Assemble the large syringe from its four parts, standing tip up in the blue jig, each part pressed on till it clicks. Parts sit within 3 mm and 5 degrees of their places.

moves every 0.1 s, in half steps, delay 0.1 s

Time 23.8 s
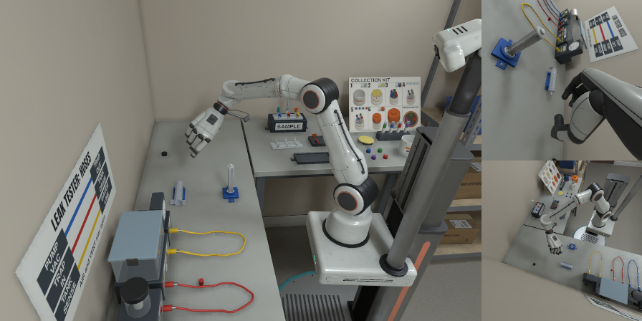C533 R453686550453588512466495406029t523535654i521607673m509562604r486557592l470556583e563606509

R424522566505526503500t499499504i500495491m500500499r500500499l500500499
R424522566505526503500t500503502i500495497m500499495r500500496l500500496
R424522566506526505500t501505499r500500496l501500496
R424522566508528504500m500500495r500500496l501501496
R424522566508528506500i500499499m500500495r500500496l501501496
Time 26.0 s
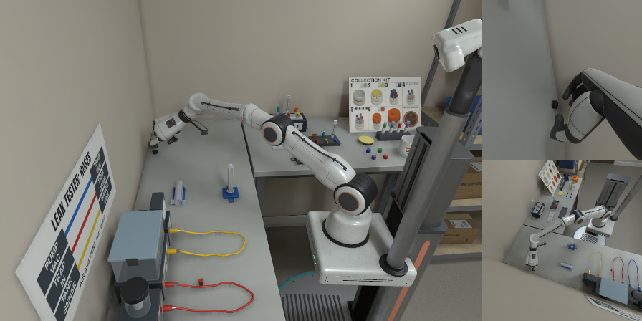C533 R409704589462583542423497437028t523532654i523601656m509562605r486557594l470555584e538643523

hold
hold
R504496505496504501500
R505492515493508504500
R510486531490512509500
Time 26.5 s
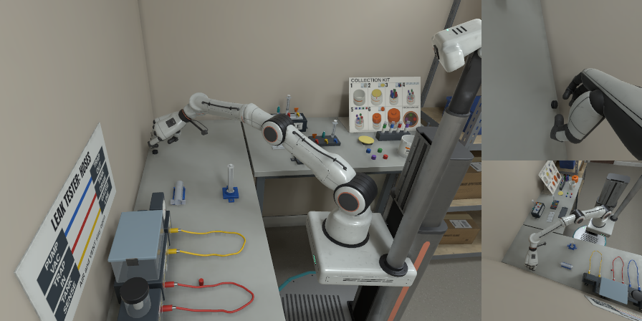C533 R409703590462583541421494439028t523532654i523601656m509562605r486557594l470555584e538644524

R511482543487516512500
R514478552482522516500
R513482557480524517500
R514484558479526519500
R511484555479526519500
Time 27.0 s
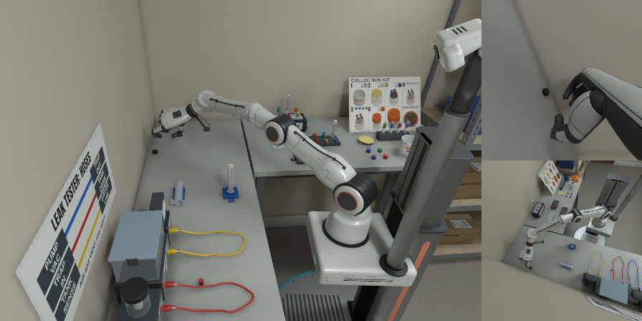C533 R411699604458584534413473459028t523532654i523601656m509562605r486557594l470555584e542647530

R508484554481526521500
R503486549483526520500
R500490548483526520500
R495488545484528522500
R495488544486528521500
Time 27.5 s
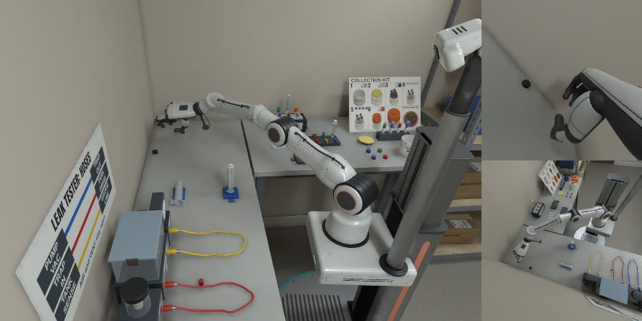C533 R411696618451582530413452488028t523532654i523601656m509562605r486557594l470555584e544651534

R494488540486528521500
R492490536486528521500
R491492532485530519500
R489494526486530517500
R488494523486530517500
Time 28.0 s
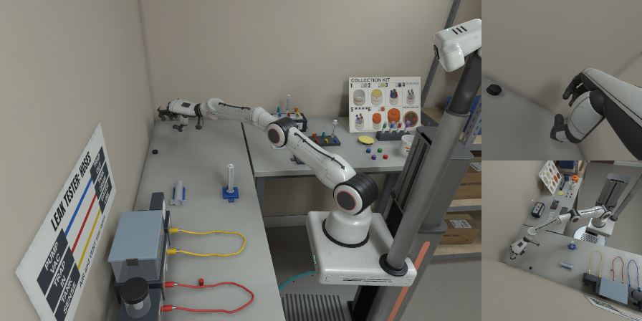C533 R408694628445578531424438519028t523532654i523601656m509562605r486557594l470555584e543652533

R488494516484532516500
R490496507483532514500
R489496499484532509500
R490500495483532507500
R489498485481532506500
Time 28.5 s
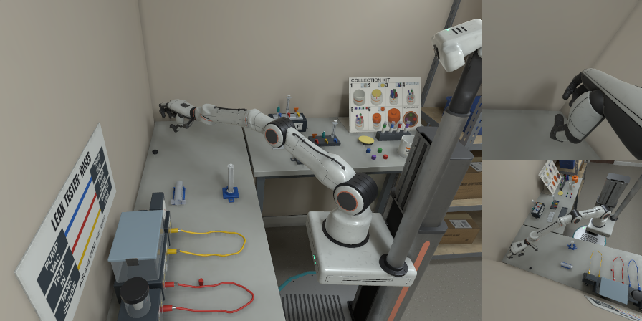C533 R406694631445577533439436547028t523532654i523601656m509562605r486557594l470555584e541650530

R491500478480532504500
R490500468478530503500
R492506461476528503500
R494506454473526502500
R497504449473524502500
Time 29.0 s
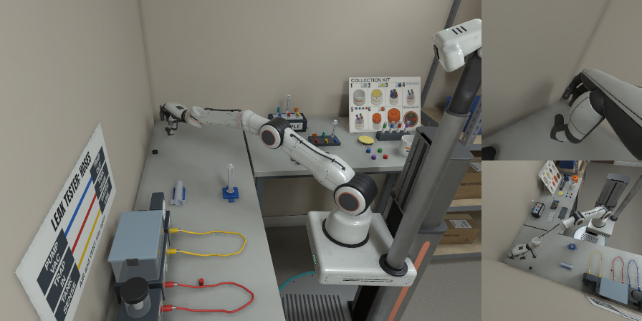C533 R403696623450582529461449577028t523532654i523601656m509562605r486557594l470555584e535646522

R496504440471522503500
R495508439470520503500
R492510433468518504500
R491512430466516504500
R487516424466514506500
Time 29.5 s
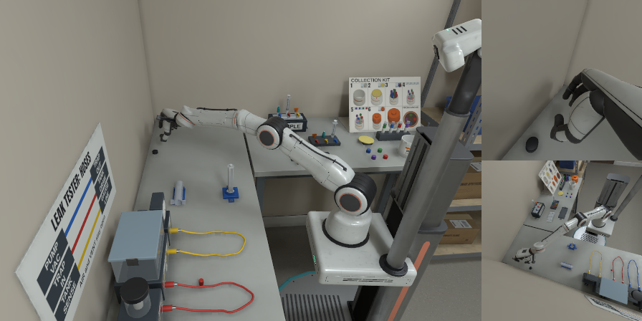C533 R401699606450586513479473594028t523532654i523601656m509562605r486557594l470555584e533643515

R485518425466514506500
R485518431472510505500
R489512445478508505500
R492508463484504503500
R498502480492502500500
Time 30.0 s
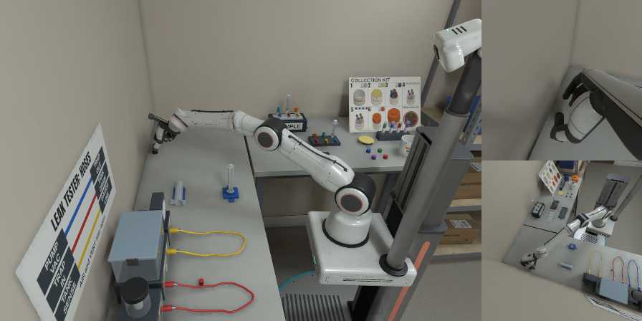C533 R397704590446584498490495599028t523532654i523601656m509562605r486557594l470555584e530642511

hold
hold
hold
hold
hold
R502504499t501507500i501495500
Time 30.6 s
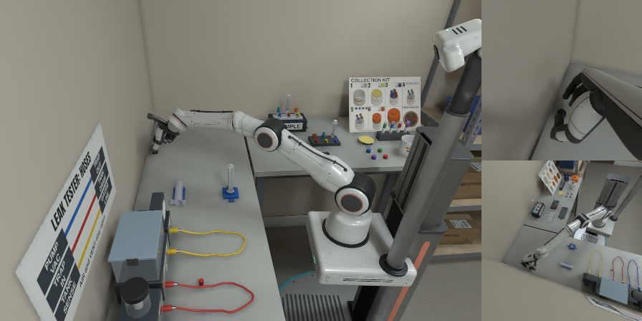C533 R397704589447585497490497599028t523532654i523601656m509562605r486557594l470555584e530642511

R501514502
R501530504t501506500i501495500
R501540504i500495500
R503540501i500495500
R502532499t500501500i500495500
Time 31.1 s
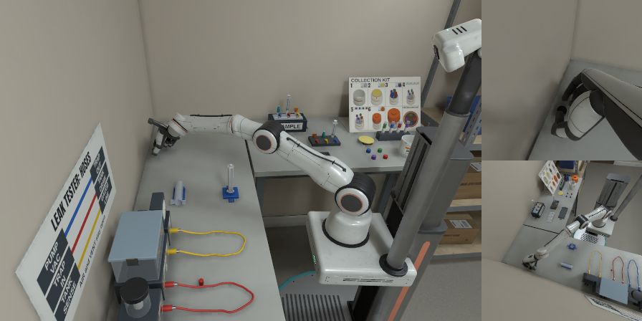C533 R397713590447585497490497599017t524540654i524593656m509562605r486557594l470555584e529646512

R502520499t500502500i501495500
R502512499t500503500i501495500
Rt500503500i501495500
Rt500499500i499500500
Rt499501500i500499499r499500499
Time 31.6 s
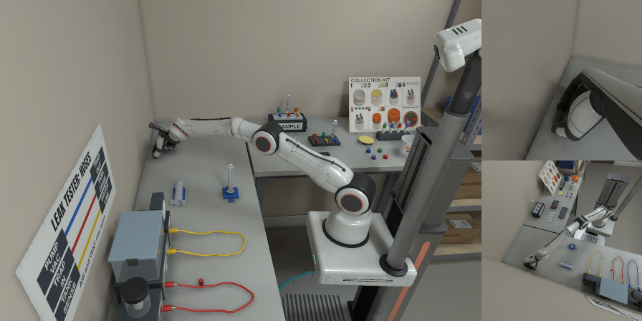C533 R397715590447584497490497599012t525542654i525587657m509562605r486557594l470555584e529647512

Rt499503499i500496498m500500496r499500496l500501497
Rt499505499i501495498r500500496l501500496
Rm500500495r500500496l501501496
Rt500506499i501494498m500500495r500500496l501501496
Rr500501496
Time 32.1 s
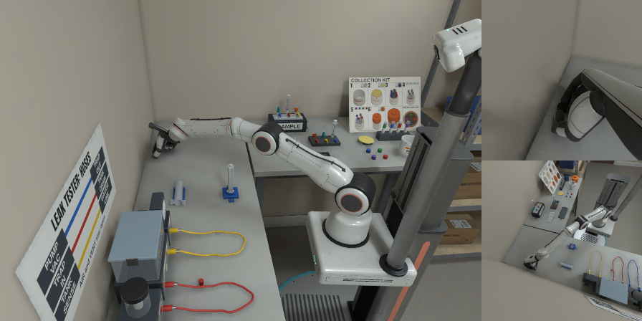C533 R397716590447585497490497599011t525542654i525586656m509562599r486557588l470557579e529647512

Rm500500496r500501496l500501497
Rm500500496r500501496l500501497
hold
R501498497m500500496r500501496l500501497
R503492497m500500496l500501497
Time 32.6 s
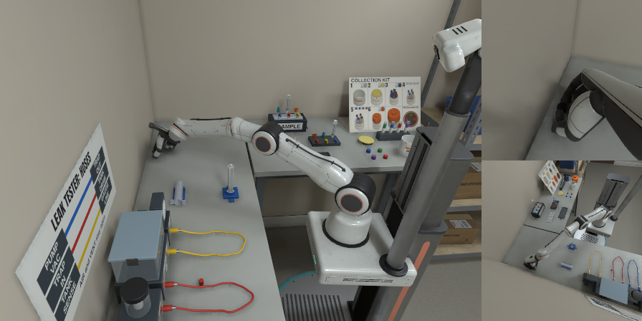C533 R397715590447585497490497599011t525542654i525586656m509562593r486558582l470558575e529647512

R503478497
R506464494503498501500t500505499i501496499m500502498r499502498l500501499
R515458487504494501500t499503499i500498499m500501500r499502500l500500501
R524460478507490502500m500500503r499501502l501499502
R536466468511484503500t500503499m500499504r500500503l501499503
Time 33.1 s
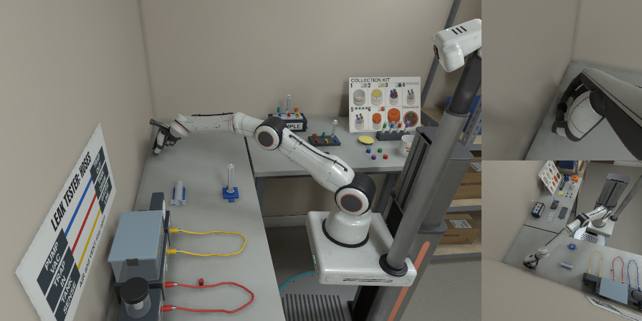C533 R399708588446584498486494599012t524542655i525587657m509563591r486560581l469559574e533637510

R546474458511478503500t501504498i501496498
R555478454511472503500t501505498i501495498m500500499r500501499l501500500
R562478449510468505500m500501497r500501498l500500498
R565480448508466506500t500506498i501494498r500501497l500501498
R567482447506464506500m500501498l500501498
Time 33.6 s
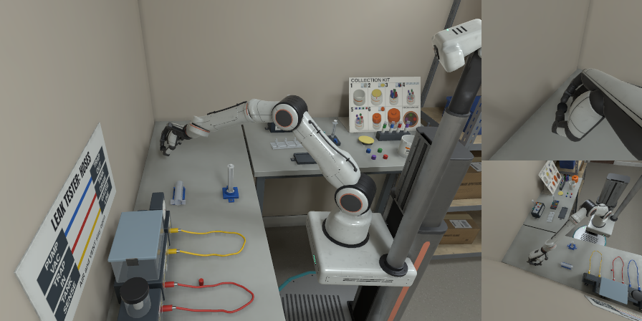C533 R413701576444582493462482591011t525542654i525586656m509564591r486560581l469559574e548615505

R569482447506462506500
R573484444504462507500
R574486441502462506500
R573482446501462504500
R571474446501460502500
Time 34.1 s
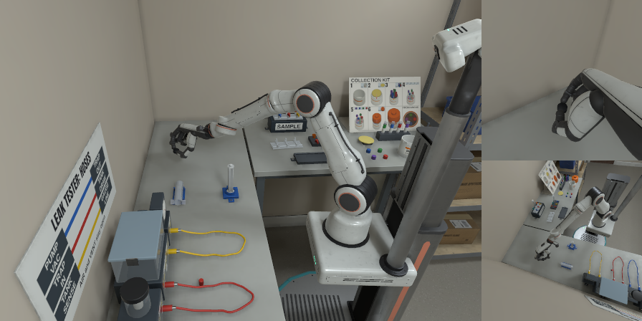C533 R430696563443580480438474574011t524542654i525586656m509564590r486561580l469559573e560604503

R572472448499460498500
R571468451499460496500
R571466451499460496500
R569464451498460494500
R569464451498460492500
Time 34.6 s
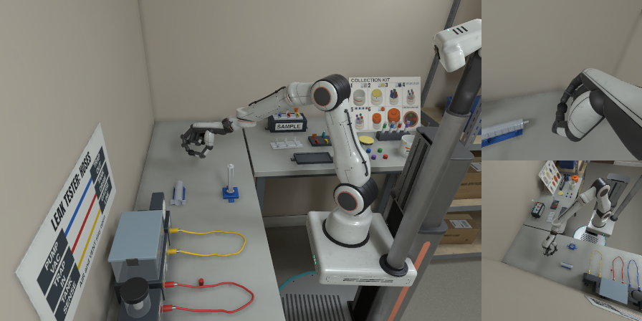C533 R452688546456581461414475545011t524542654i525586656m509564590r486561580l469559573e575596499

R569462451500460492500
R567462452499462490500
R567460452498462488500
R567458452498462488500
R566460450500462487500
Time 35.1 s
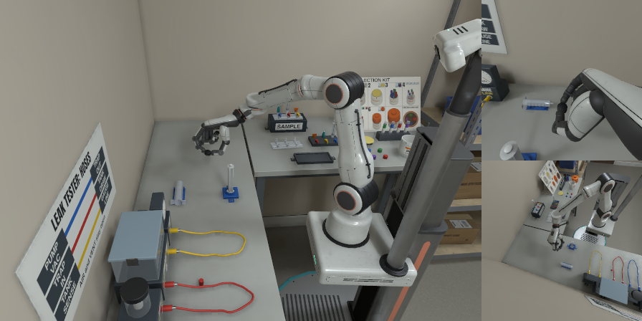C533 R472678532479584450402483513011t524542654i525586656m509564590r486561580l469559573e583592494

R564462449500462487500
R562468445498462488500
R557478442498464486500
R547492450498470488500
R536504460497476490500
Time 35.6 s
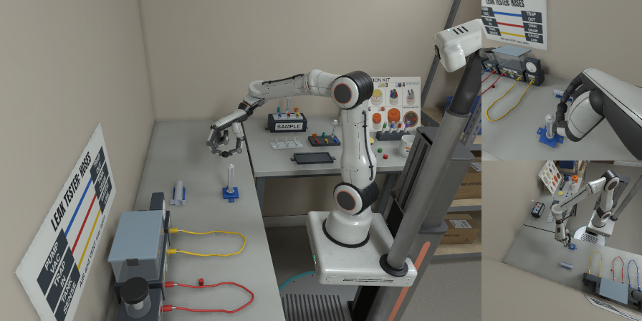C533 R490672517504586448402494482011t524542654i525586656m509564590r486561580l469559573e587590489

R521512474496484495500
R508512487497492497500
R501510496t501505498i500496498m500500499r499501499
R498504501500498500500t501504499i500498500
Rt501503499m500499502r500500501l501499501
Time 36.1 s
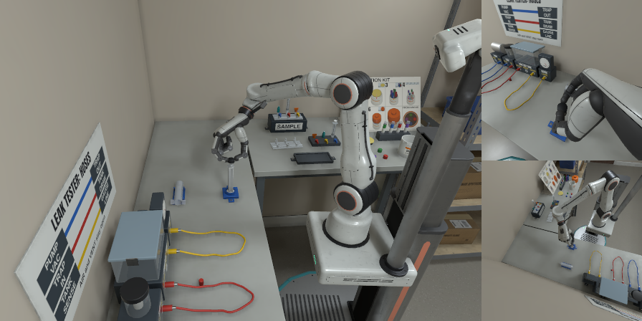C533 R494675513511585448403497475012t525542654i525586657m509564589r485561579l469560572e586591490

R500500500m500499504r500499503l501499503
Rm500499504l501499503
Rm500499503r500499503l501499502
hold
hold
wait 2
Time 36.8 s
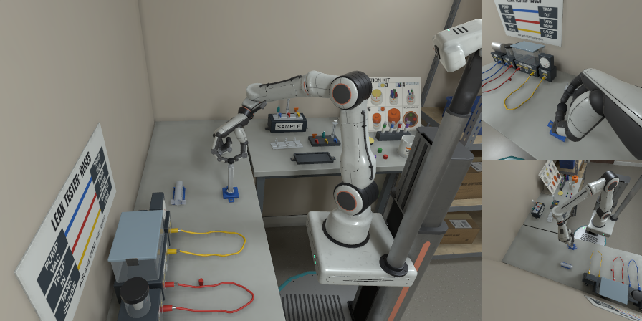C533 R493675514511585448403497474011t525542654i525587657m509562594r486559584l469558576e585591490

R500498500
R500500500
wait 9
R502500499501500502500
R502502499499500503500
R502502499499500503500
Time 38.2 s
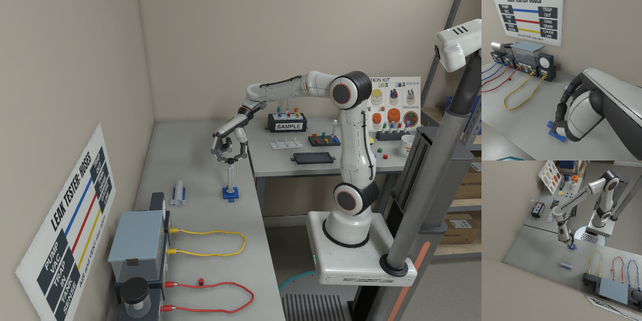C533 R493676514510585448403495474011t525542654i525587657m509562594r486559584l469558576e585591490

R502506499499500503500
R502508499499500503500
R502512499499500503500
R500514500
R502516499
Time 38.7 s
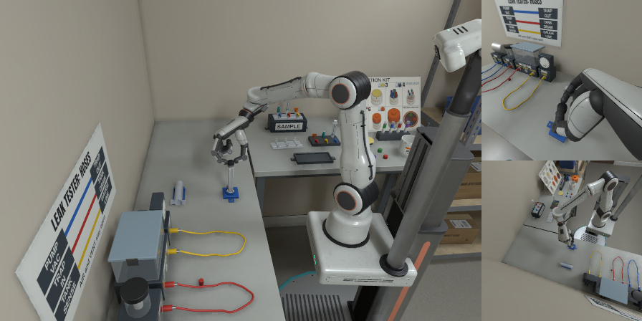C533 R493679514508584447404493474011t525542654i525587657m509562594r486559584l469558576e585591491

R502514499
R501508497
R501506497i501496498m500500501l501500501
Rm500501500l501500500
Rt500504500i501495498m500501498r500501498l500501499
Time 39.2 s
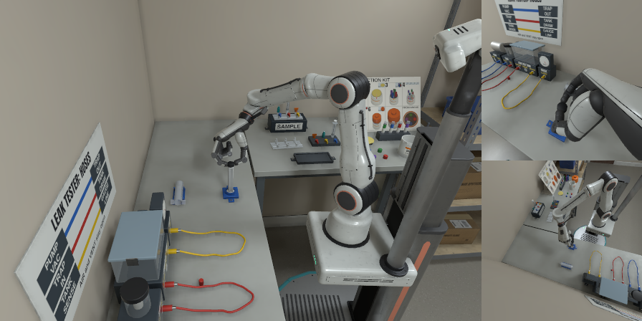C533 R493680514508584447404493474011t526542654i525586656m509563595r486559584l470558576e584591492

Rt499505499m500501497r500501497l500501498
Rm500501496r500501497l500501497
Rt499504499m500500498l500500499
Rt500501500i500498500m500500501r500500501l500500501
Rt500499500i500501500m500499503
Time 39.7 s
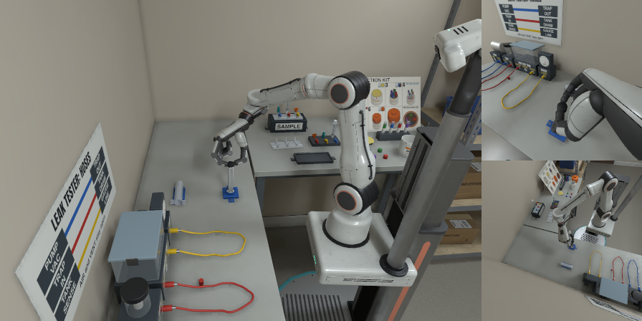C533 R493680514508584447404493474011t526542654i525587657m509564591r486560581l469559574e584591492

Rt500498500m500500502
Rt500498500i500502500
Rt500497500i500502500
Rt499495500i499508500m500499502r500499502l501499502
Ri499508500m500499507r500498506l500500503
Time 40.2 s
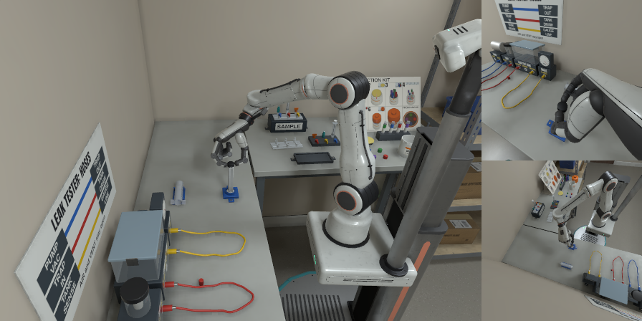C533 R493681514508584447404493474018t525538654i525591657m509563593r486560583l469558575e584591492

Rt499498501m500500508r500498506l501498506
Rm499500508r500498506l501498505
Rm499499505r500498504l500499503
R502490499t499501500m500499504r500500503l500500502
R504482501r500500503l500500502
